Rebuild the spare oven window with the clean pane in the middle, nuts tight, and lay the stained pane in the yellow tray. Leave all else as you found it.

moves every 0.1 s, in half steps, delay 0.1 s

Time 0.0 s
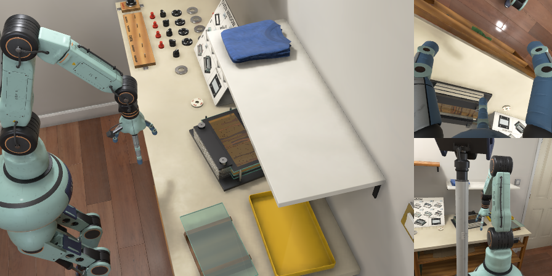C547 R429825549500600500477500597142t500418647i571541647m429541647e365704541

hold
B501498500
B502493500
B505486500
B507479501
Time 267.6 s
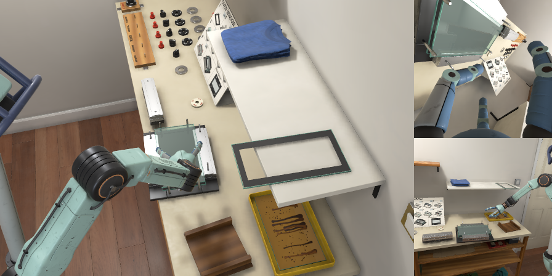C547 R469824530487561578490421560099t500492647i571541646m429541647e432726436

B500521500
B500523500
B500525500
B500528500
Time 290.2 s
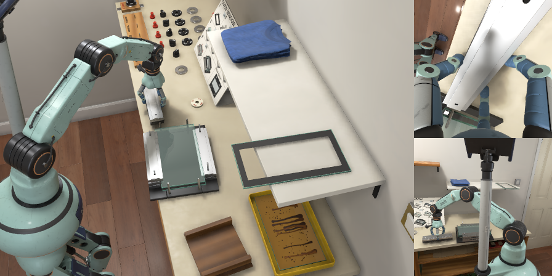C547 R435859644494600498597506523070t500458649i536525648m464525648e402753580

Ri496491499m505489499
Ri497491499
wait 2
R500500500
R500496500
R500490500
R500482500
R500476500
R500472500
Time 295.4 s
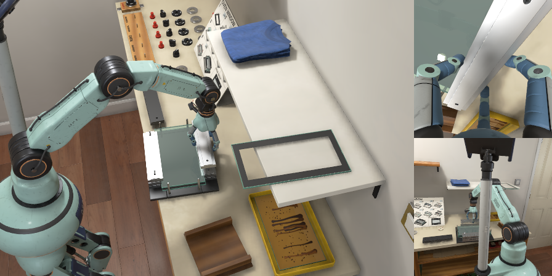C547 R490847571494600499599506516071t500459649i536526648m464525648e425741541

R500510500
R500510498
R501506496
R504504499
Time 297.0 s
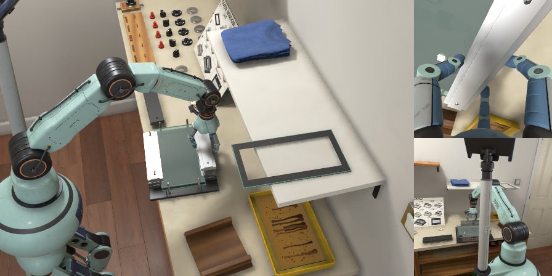C547 R490851571494600499599506516071t500459649i537526648m464526648e426743541

R498500500
hold
hold
R500508500
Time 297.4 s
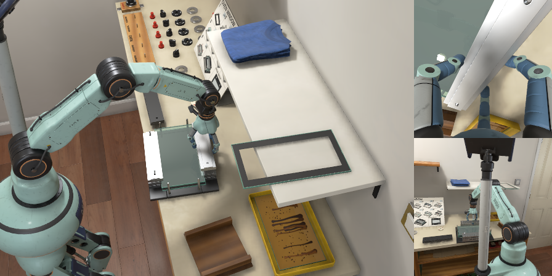C547 R490851571494600499599506516071t500459649i537526648m464526648e426743541

R502516500
R502516500
R502514500
R502510500
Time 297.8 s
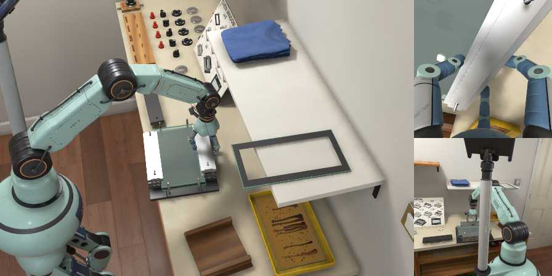C547 R490854571494600499599506516071t500459649i537526648m464526648e427744541

R502506501
R502504501
hold
R502500500
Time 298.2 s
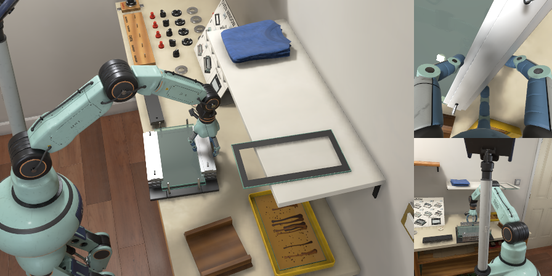C547 R490855571494600499599506516071t500459649i537526648m464526648e427745542

hold
R502500500t500514497i497494499m505493499
Rt500505499i499498500m501497500
Rt500499500i501501500m499500500
Rt500497500i503501500m497501500
Rt500496500i505502500m495503500
Rt500485497i513505499m487505498
Rt500488497i509502499m491502499
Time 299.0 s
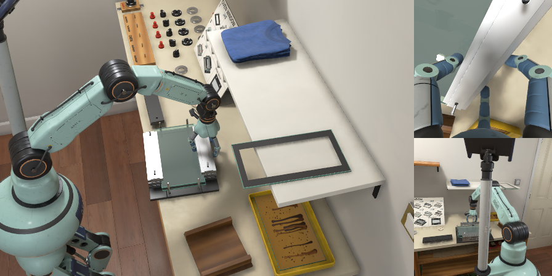C547 R490855571494600499599506516076t500456649i538527648m462527648e427745542

Rt500495498i503498499m497498499
Rt500502499
Rt500503500
Rt500502500m501498500
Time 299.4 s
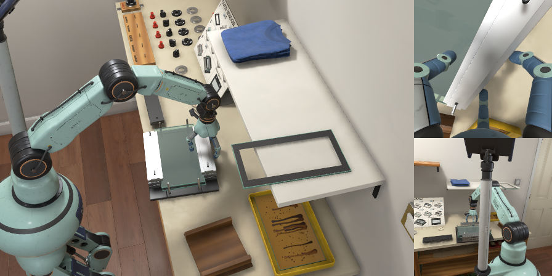C547 R490855571494600499599506516091t500446646i546527647m454527647e427745542

hold
Rt500501500
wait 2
R500484500
R500466500
R500464500
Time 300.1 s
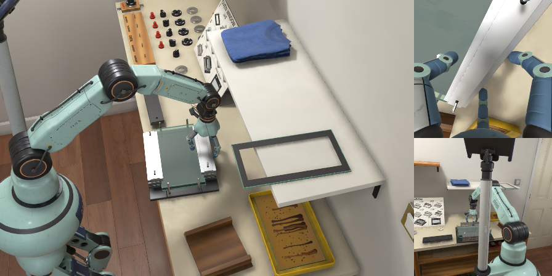C547 R490853571494600499599506516089t500448646i545527647m455526647e427745541

R500470500
R500484500
hold
hold
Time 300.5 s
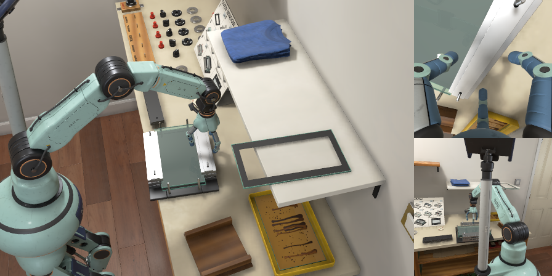C547 R490848571494600499599506516089t500448646i545527647m455526647e425742541

Rt500511500i511506500m490506500
Rt500515502i508504501m492505501
Rt500508505i507504501m492504501
Rt500508504i505503501m494503501
Rt500512502i505503501m494503501
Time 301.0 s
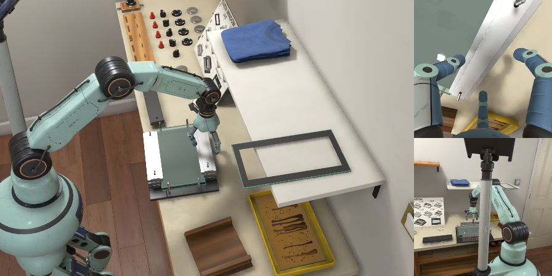C547 R490848571494600499599506516093t500460649i554531648m447531648e425742541

Rt500517499i506503500m494504500
Rt500518498i506503500m494504500
Rt500518497i506503500m494504499
Rt500516497i506503500m494504499
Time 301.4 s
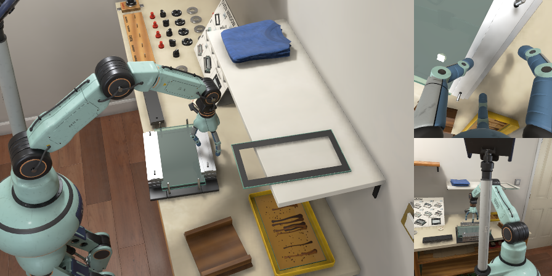C547 R490848571494600499599506516093t500476650i561535648m439535649e425742541

Ri506503499m494504499
Ri506504498m494503498
Rt500501499m496502499
R500494498
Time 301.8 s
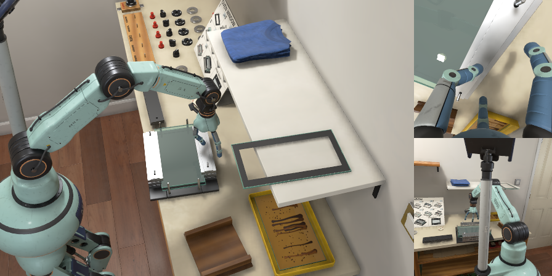C547 R490848571494600499599506516095t500492647i568539648m431540647e425742541

R499474490501500498500
R501450479500500494500
R502434460501500489500
R504426441503500487500
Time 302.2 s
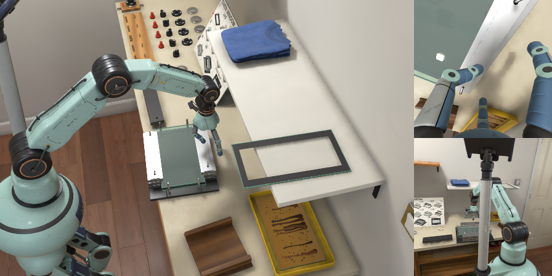C547 R490842569496600499599504516098t500492646i571541646m429541647e423737539

R504426427504500483500
R504428420503500481500
R503426417503500481500
R505426416501500479500
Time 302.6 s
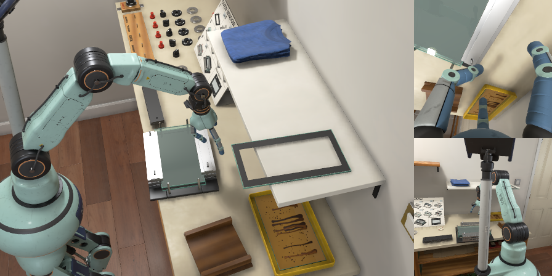C547 R491826554509600502598491516098t500492646i571541646m429541647e412723529

R505426416501500479500
R503426417503500479500
R503428417502502477500
R501428417502502477500
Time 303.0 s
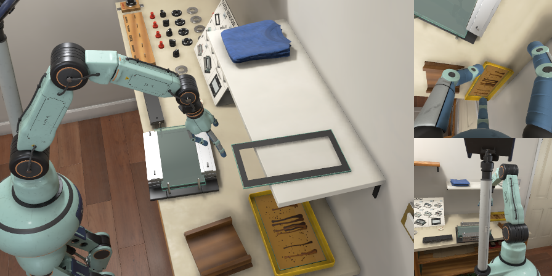C547 R493810535525597505595474516098t500492646i571541646m429541647e399712519

R501428415504502474500
R501430417504502474500
R501430417502504475500
R503430417502504475500
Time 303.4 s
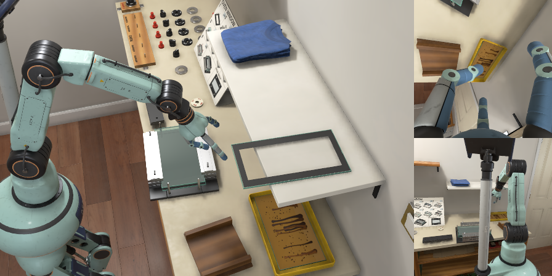C547 R494794517543590507589456513098t500492646i571541646m429541647e386706513

R505430414504502474500
R507432414504500474500
R511432413502500477500
R513434414502498477500
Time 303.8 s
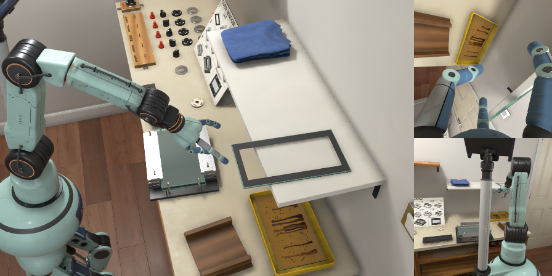C547 R495778498560580509579440511098t500492646i571541646m429541647e377703511

R513436414502498477500
R514438416502500477500
R512442425501500479500
R509454438502498483500
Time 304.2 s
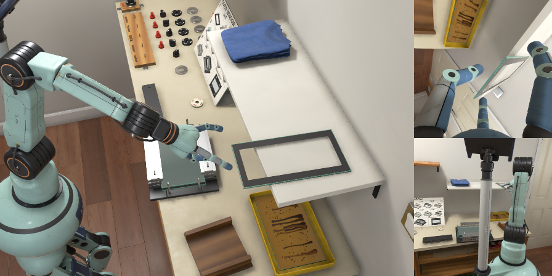C547 R499764480572568511567427510098t500492646i571541646m429541647e376703508

R508470459501498487500
R506482474500500492500
R501490489
hold
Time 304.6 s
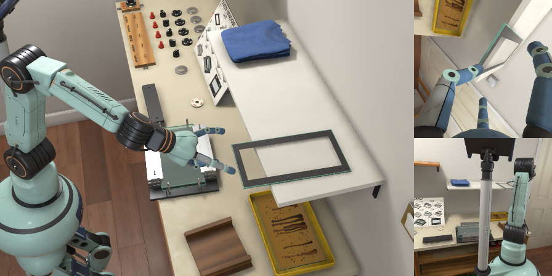C547 R500756470578561513560421510098t500492646i571541646m429541647e378703506

R500500500
hold
hold
hold
R511520503
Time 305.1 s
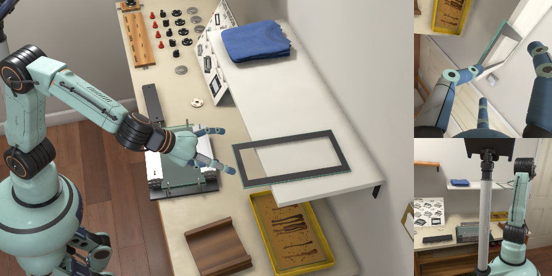C547 R500756469579560513560420510098t500492646i571541646m429541647e378703506

R522538507
R531548507500498500500
R535548508
R541538508
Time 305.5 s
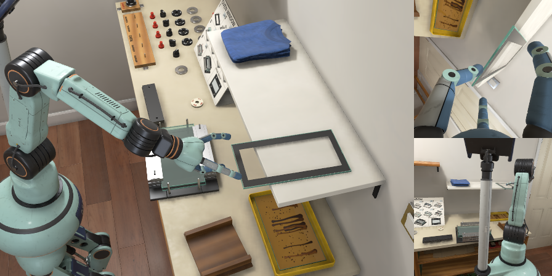C547 R505764470578561513560420510098t500492646i571541646m429541647e382704504

R546526509
R550514510
R552504509
R550500508
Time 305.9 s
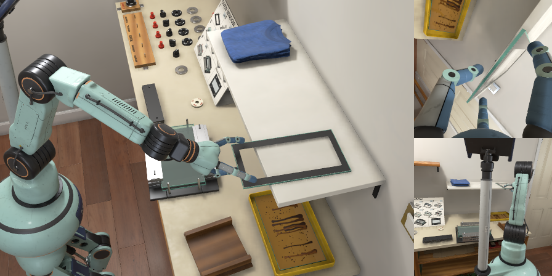C547 R516769472578561513560421510098t500492646i571541646m429541647e390708501

R543498508
R534494506
R524490504501498498500
R513480503501498496500
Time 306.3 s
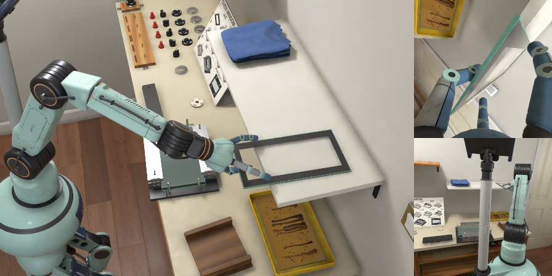C547 R525768474578561513560420510098t500492646i571541646m429541647e397711499

R506474500500500494500
R502466501501500487500
R500464502504500483500t500503499
R500466502505500478500t500505498
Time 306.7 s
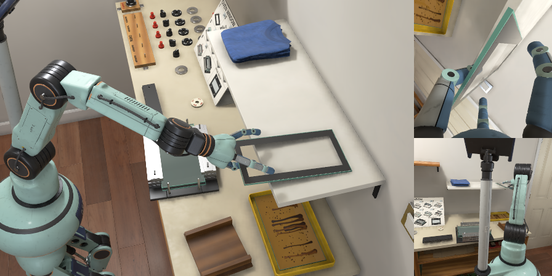C547 R526762474582555514554416510100t500490647i571541646m429541647e397711499

R502468500504500474500t500507498
R502474500504500476500t500509497
R502482500504500483500t500508496
R500490500502500491500
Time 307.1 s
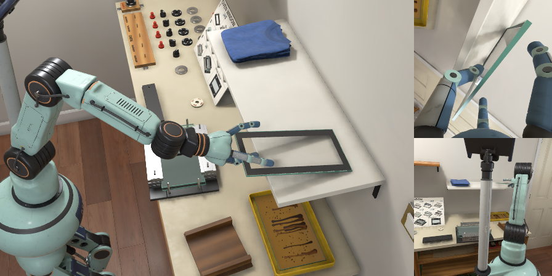C547 R527756474590540516539408507097t500494647i571541646m429541647e394710500

Rt500503497
Rt500499498
Rt500496499
Rt500494500i498498499m501499499
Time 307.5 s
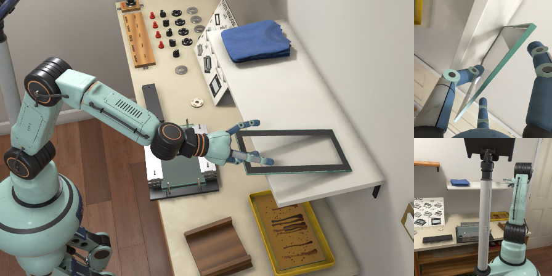C547 R527755474591538516537407506097t500494645i571541646m429541647e393709500

Rt500495500i490494503m507496502
Rt500498500i483490505m517490505
Rt500502499i483490504m517490504
Rt500514498i483490503m517490504
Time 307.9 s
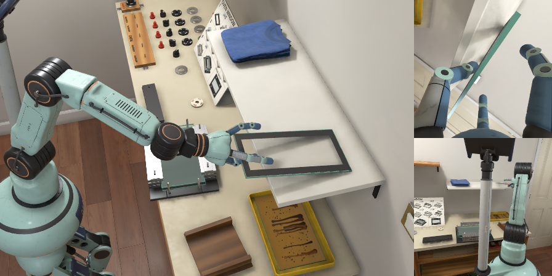C547 R527755474591538516537407506087t500483647i559534650m440535650e393709500

Rt500513499i483490502m517490502
Rt500513498i483490500m517490501
R500498500t500515494i483490499m517490499
Rt500512493i484491499m517490498
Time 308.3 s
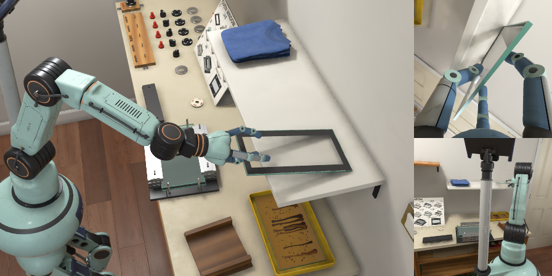C547 R527755474591538516537407506048t500493647i538522652m460523652e393709500

Rt500506494i487493499m515491498
Rt500494498i488493498m513493498
Rt500491499i487491497m513492497
Rt500488500i487491496m513492496
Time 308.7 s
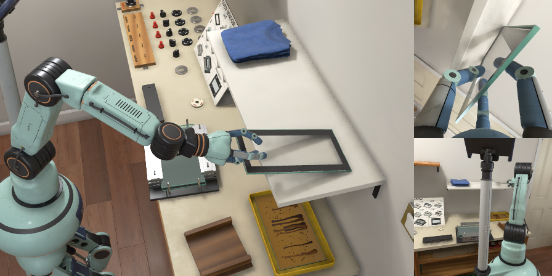C547 R527755474591538516537407506023t500493645i522513650m477513650e393709500

Rt500490501i488493497m512493497
R500494500500500494500t500499498i491495498m510494498
R502488501502500485500t500513494i495498499m505497499
R502484501505500478500t500516496i498499500
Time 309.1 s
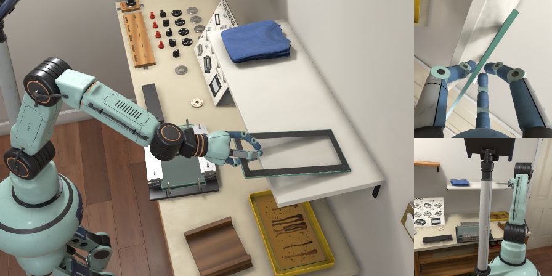C547 R527754474592535516534406506011t500481646i509505647m491505647e393709500

R502482501504500476500t500511499
R502484500504500476500
R504484501504500476500i500498499m499498500
R506484500504500476500i500497498
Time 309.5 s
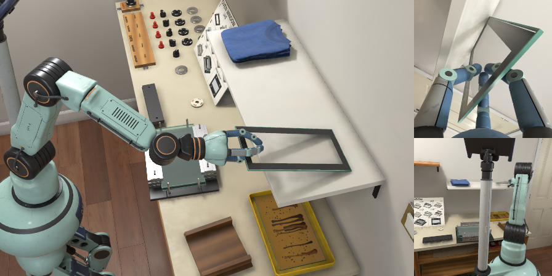C547 R528750475597518517517402503005t500489646i509506647m492506647e393709500

R506484500503500479500m499496500
R506486500503500479500i500496498m500496499
R505484503503500481500i499495498m500495498
R502480500502500485500
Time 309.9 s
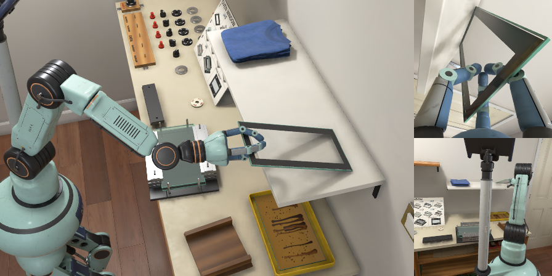C547 R529746475598502517502400500006t500488646i509505646m491505647e395711499

R494470500
R487460499i499501501m501501500
R485454498501500498500i499502502m501503501
R485450498i499502502
